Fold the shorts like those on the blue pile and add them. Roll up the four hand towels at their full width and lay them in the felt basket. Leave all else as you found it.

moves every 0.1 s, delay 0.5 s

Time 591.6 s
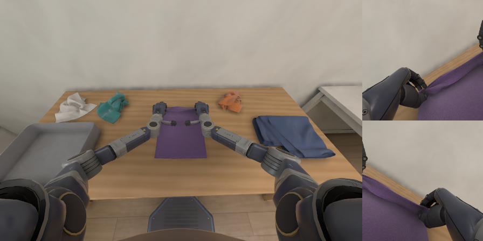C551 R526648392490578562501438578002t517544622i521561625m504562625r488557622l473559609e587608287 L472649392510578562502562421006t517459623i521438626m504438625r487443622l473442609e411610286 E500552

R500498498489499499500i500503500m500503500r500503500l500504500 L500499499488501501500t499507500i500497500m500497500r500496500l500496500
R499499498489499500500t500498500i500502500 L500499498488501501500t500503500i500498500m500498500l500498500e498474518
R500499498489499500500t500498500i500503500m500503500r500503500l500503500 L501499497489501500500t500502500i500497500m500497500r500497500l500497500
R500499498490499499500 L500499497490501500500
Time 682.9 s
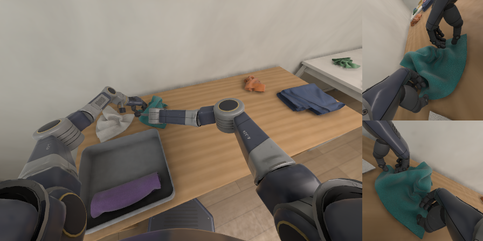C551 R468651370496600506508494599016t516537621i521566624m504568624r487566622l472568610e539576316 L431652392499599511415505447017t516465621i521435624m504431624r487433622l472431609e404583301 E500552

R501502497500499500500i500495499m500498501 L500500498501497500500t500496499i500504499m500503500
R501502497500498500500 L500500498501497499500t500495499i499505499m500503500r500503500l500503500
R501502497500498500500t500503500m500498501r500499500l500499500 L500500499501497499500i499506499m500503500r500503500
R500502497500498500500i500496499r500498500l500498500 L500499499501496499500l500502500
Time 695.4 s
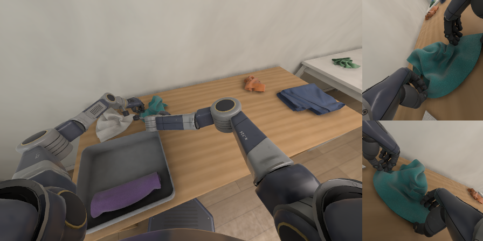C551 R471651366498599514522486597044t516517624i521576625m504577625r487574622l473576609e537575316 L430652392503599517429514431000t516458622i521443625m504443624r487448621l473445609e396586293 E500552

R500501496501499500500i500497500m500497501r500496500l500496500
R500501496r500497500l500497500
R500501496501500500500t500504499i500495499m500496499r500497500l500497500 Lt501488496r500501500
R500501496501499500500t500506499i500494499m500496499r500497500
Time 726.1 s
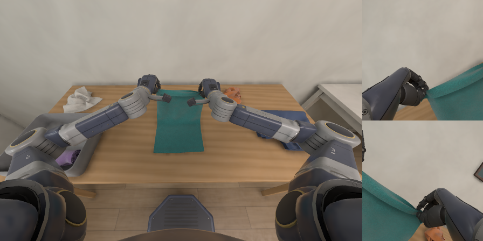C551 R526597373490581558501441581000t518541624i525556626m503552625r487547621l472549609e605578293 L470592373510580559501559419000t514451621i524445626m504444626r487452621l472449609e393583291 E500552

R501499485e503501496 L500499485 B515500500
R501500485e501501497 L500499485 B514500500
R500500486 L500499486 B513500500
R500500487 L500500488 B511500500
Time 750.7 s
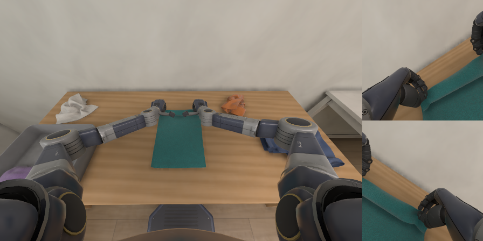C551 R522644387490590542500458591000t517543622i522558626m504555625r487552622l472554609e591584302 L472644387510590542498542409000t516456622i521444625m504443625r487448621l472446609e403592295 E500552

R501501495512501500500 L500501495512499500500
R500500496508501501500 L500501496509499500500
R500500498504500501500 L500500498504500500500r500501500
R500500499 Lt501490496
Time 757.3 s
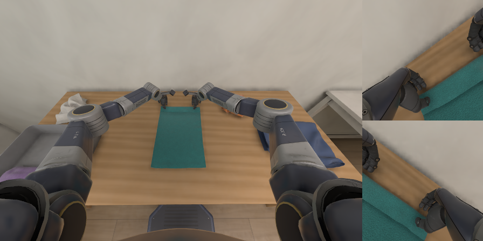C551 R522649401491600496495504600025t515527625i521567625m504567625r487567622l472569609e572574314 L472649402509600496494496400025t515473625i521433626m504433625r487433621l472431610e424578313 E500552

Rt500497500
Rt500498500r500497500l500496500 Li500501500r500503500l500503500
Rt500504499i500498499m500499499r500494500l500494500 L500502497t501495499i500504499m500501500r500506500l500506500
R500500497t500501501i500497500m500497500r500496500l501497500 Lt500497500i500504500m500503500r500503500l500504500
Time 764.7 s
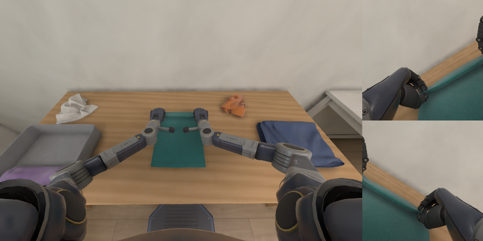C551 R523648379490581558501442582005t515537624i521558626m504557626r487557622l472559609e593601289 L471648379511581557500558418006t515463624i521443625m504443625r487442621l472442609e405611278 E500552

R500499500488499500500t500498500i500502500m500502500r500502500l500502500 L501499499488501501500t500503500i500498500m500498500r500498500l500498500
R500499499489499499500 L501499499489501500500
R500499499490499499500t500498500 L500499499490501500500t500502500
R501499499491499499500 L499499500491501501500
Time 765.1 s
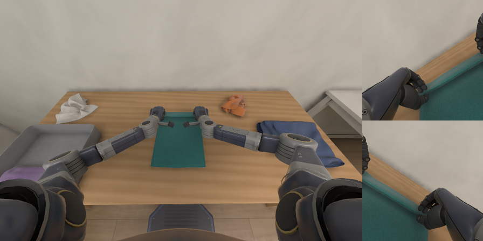C551 R523648378490590543500457590009t515535625i521559626m504559626r487559622l472561609e594593295 L471648378511590543499543410009t515465624i521441625m504441625r487441621l473438609e402603285 E500552

R500499499491499500500t500497500i500503500m500503500r500503500l500502500e495482511 L500499500490501501500t500502500i500498500m500498500r500497500l500498500
R500500499489499500500 L500500499489501500500
R500500500487499499500l500503500 L500500499488501500500t500504500i500496500m500496500r500496500l500496500
R500500499488499499500t500497500i500503500m500503500r500503500l501503500 L500500499488501501500
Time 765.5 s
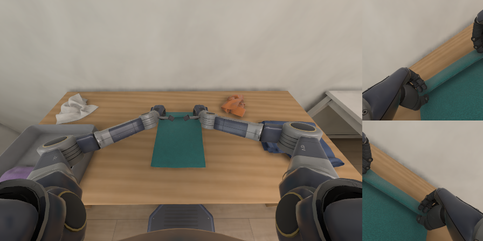C551 R522649378490596526498473596012t515533625i521561626m504561626r487561622l472563609e594585300 L471649378510596526497527404013t515467624i521439625m504439625r487439621l473437609e401593293 E500552

R500499498490499500500t500497500l501503500 L500499498489501501500t500503500i500497500m500497500r500498500l500497500e508486512
R500498498493500500500 L500498498493500500500
R500497498496500500500m500501500l500501500 L500497498497500500500
R500496498 L500496499498500500500
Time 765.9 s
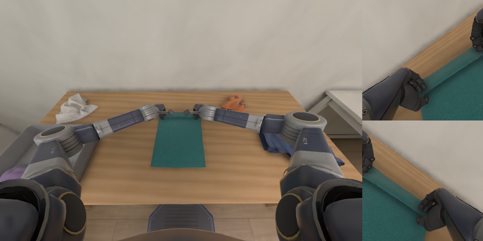C551 R523649377491599511496488599017t515531625i521563626m504563626r487564622l472565609e592577304 L471649377510599511495512401017t515469624i521437625m504437625r487436621l473435610e402586298 E500552

R500495499499500500500 L500495499
R500495500500500500500 L500495499
R500495500501500500500 L500495499501500500500
R500494500502500500500 L500494500502500500500
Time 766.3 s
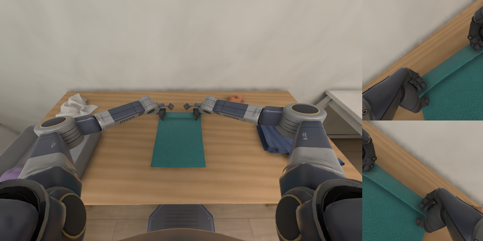C551 R522649376491600496495504600023t515528625i521566626m504566626r487566622l473568609e589572307 L471649377509600496494496400024t515472624i521434625m504434625r487434621l473431610e405581302 E500552

R500494500502500500500t500499500i500501500m500501500r500501500l500501500 L500494501502500500500t500501500i500499500m500499500r501499500l500499500
R500493503503500500500 L500493503503500500500
R500491506504501500500t500498500i500502500r500502500l500502500 L500491506504500500500t500502500i500498500r500498500l500498500
R500490507504501500500m500501500e498495502 L500490508504499500500i500499500m500499500
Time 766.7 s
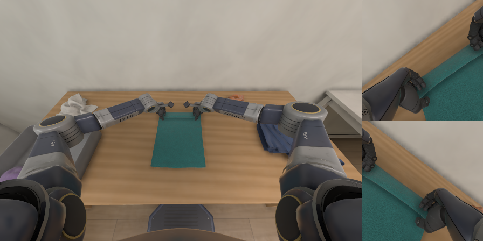C551 R522647376491599494495505600024t515527625i521566626m504567626r487567622l473569609e589571307 L471647376509599494494494400024t515473624i521434625m504433625r487434621l473431610e405580303 E500552

R500491507504500500500e498495502 L500491507504499500500
R500494504 L500494504
hold
R500499499
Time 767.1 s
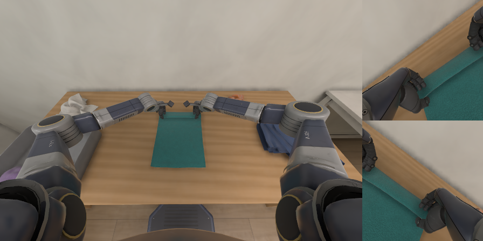C551 R522645377491600497495502600025t515527625i521567626m504567626r487567622l473569609e590570307 L471645378509600497494498400025t514473624i521433625m504433625r488433622l473431610e404579303 E500552

hold
hold
hold
R498508513496500500500t501499500i500501500m500501500r500501500l500501500 L502508513496501500500t501501500i500499500m500499500r500499500l500499500
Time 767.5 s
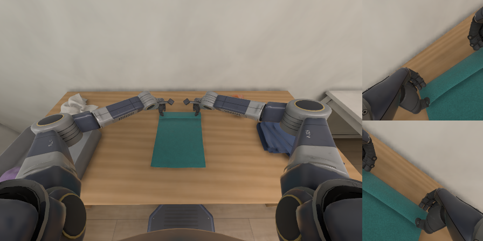C551 R522641381491600503495497600027t514525625i521568626m504568626r487569622l473571609e590569308 L471641381509600502495502400028t514474624i521432625m504432625r487431622l473429610e404578303 E500552

R497517525492500500500t501501500i500500499m500500499r500499500l500499500 L503516525493501500500t501499500i500500501m501500500r500501500l500501500e527498518
R498517520493499500500 L503517519493501500500t500499500i500501500m500501500
R500513507496499500500t500502500i500498500m500499500 L501514507495500501500t500500501i500501500m501500500
R500511499496500500500t500506499i500496500m500498500r500496500l500496500 L500512499496500501500t500496499i500503499m500502500
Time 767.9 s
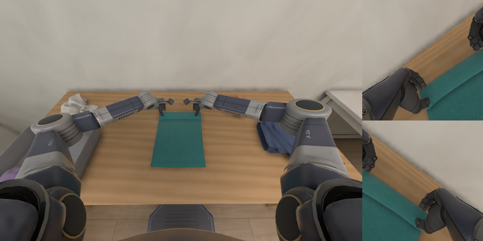C551 R522641381491600503495497600028t514525625i521568626m504568626r487569622l473571609e590569308 L471641381509600502495503400028t514474624i521432625m504432625r487431622l473429610e404578303 E500552

R500511497495500499500t500501500i500499501r500499500l500499500 L501510497495501500500t500501500i500501500m499500500r500501500l500502500
R500508498496500499500m500499500 L500507498t500499500m500501500l500501500
Rt500497500i500501500 L500503499499500500500t500501501
Lt500501501
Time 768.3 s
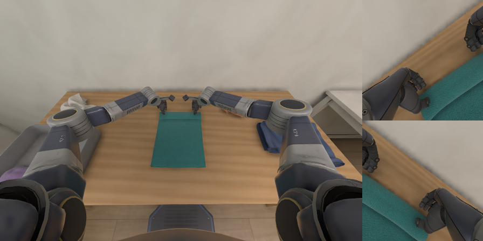C551 R522648388491599493494507600027t515526625i521568625m504568625r487568622l473570609e582571310 L472648388509599492494493400027t515474624i521432626m504432625r487432622l473430610e412578307 E500552

Rt500497500 Lt500502501
Ri500499500r500498500l500498500 Lt500501500r500503500l500503500
R500501498500500500500t500505499i500496499m500499499r500494500l500494500 L500502498499500500500t500496499i500503500m500501500r500506500l500506500
R500501498499500500500t501510498i500494498m500497499 Lt500497500m500503500r500503500l500503500
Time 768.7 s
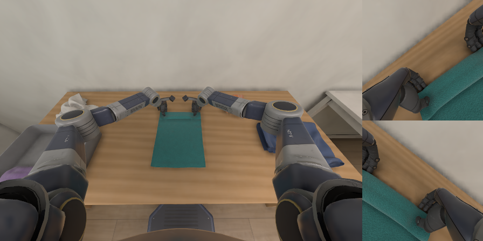C551 R522651388492599487494513599022t515529624i521567626m504567625r487567622l472569609e579574312 L472651388508599487493488401024t515472624i521434625m504433625r487433621l472431610e416580309 E500552

R500501498498500500500t500502501i500497500m500496500r500498500l500498500 L500501498499500500500t500497500i500501500m500501500r500503500l500503500
Rt500501501i500498501r500499500l500499500 L500501498498500501500t501491498i500504499m500502499r500502500l500502500
R500501499499500500500t500500501m500497501 L500501498498500501500t502485496i500508498m500504499r500503500l500503500
R500501498498499500500t500501500i500499500m500499500r500496500l500496500 L500501498498500500500t502484495
R500501497497499500500t501509498i500496498m500497499r500496500l500496500 L500501499498500500500i500506498m500504499
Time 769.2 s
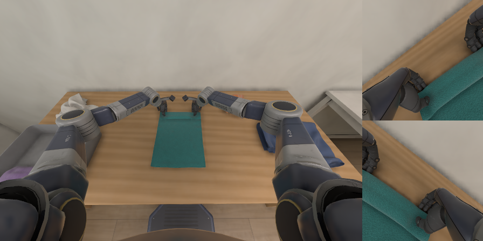C551 R522651388492599486494513599021t515529623i521564625m504566625r487563622l472565609e578574312 L472651388508599486493486401022t515471624i521435625m504433625r487437622l472435610e416580310 E500552

R500501497497500500500t501515495i499492497m500496498r500496499l500496500 L500501498497500500500t501491497i500505498m500503499r500502500l500502500
R500501498498500500500t501515495
Rm500497499
Lr500501500
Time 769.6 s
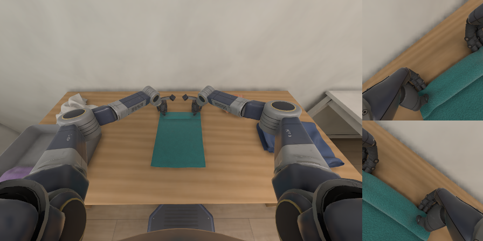C551 R521651388492598484494516599014t515532624i521561626m504562625r487561622l472563609e577574313 L472651387508598483493484402010t516463623i521440624m504437624r487440622l472438610e417580310 E500552

Ri500494498 Lt500492497m500503499l500501500
Rr500499500l500499500
Ri500493498
hold
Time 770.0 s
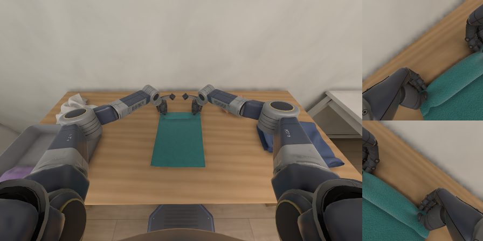C551 R521652387492598480493520598005t516539622i520559624m504559624r487557621l472559609e577575313 L472651387508598480493480402004t516459622i521441624m504438624r487442622l472440610e418580310 E500552

Rm501497500 Lr500501500
Rt501510497
Ri500493498r500499500
Rm500497499l500499500
Rt501511497i500492498r500498500
R501500499t501511496 L500500499501500500500
R501497497504501500500m500496499l500499500e506493499 L499497498504500500500
R501493496508501500500t501512496i500491497r500499500l500498500e512491497 L499493496508500500500
R501491495510501500500 L499490494510499500500i499506499
R501490494510501500500m500496498r500499500 L499490494510499500500
R501490493512501501500m500495498r500499500 L499490493512499499500m500503500
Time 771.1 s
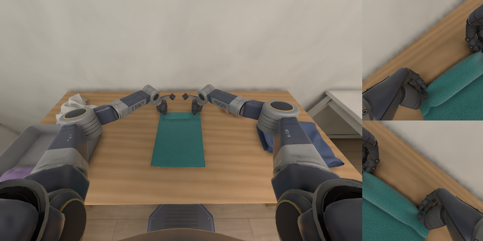C551 R521651387492598480493520598003t516540622i521558625m504559625r487555621l472557609e576575313 L472651387508598480493480402004t516459622i521441624m504438624r487443622l472441610e418580310 E500552

R501491491514501501500 L500491491514499499500t501492498i500506498r500501500l500501500e484502490
R500491490515502501500 L500492490514498499500t501492497m500503499
R500492490515502501500t500511496r500499500 L500492491514498499500t501491497i500507498m500504499
R500494492513501501500i499490497e510512491 L500494491513499499500r500501500l500501500
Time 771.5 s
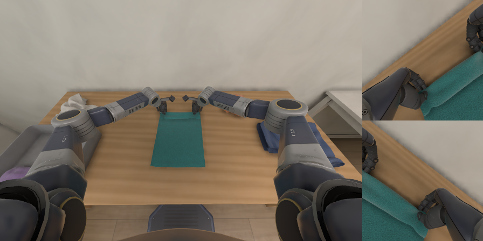C551 R522649386492599489494510599002t516541623i521558625m504558625r487554621l472555609e581572311 L472649386508599490493490401003t516458621i521441624m504439624r487443622l472441610e413579308 E500552

R500496493512501500500l501499500e508513491 L500496492512499500500
R501497493512501500500 L500497493512499500500t500491497i499508497r500501500l500501500
R500498492511501501500t500511496m500495498 L500497493512499500500
R500497492511501501500i499489496 L500497493511499499500r500501500
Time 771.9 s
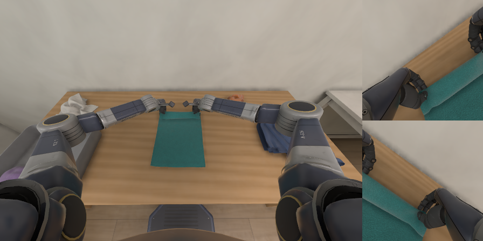C551 R522645384491599510496490599002t517542623i522559626m504558625r487553621l472555609e588572308 L472645384509599510495510401003t516458622i521441625m504439625r487444622l472442610e405580303 E500552

R500497492512501500500 L499497493511499499500m500504498l501501500
R500499492513501500500r500499500 L500499492513499500500i500509497e500523481
R501501491514501500500m501494498e502523486 L500501491514499500500e502526478
R501501490515501501500e500523485 L500501490515499499500e504528475
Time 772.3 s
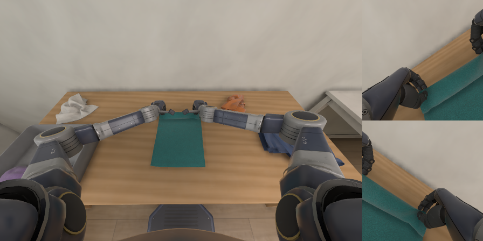C551 R522643381490595529498471596001t516542623i522558626m504558625r487552621l473554609e593578303 L472643381510595528497529404002t516458622i521441625m504440625r487444622l472443610e402588296 E500552

R500501490514501501500t501511496 L500500490514499499500t501491497
R500502488510501501500l500499500 L500502488511499500500
R500503486507501500500 L500503486507499500500
R500505485t500512495 L500505484
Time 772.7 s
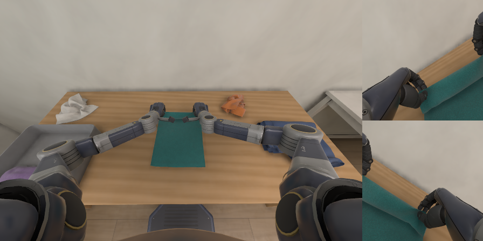C551 R522642379490589545500454589001t516542623i522559626m504558625r487552621l473554609e595588298 L472642379510589545499545411002t516457622i521441625m504440625r487445622l473443610e401598289 E500552

R500507485 L500507484m500505499r500501500
R500508485498499500500 L500508485498500500500
R500508486496499500500 L499508487496500500500
R500507488496500500500e502499499 L499506489497501500500t500490497i499510497l500501500
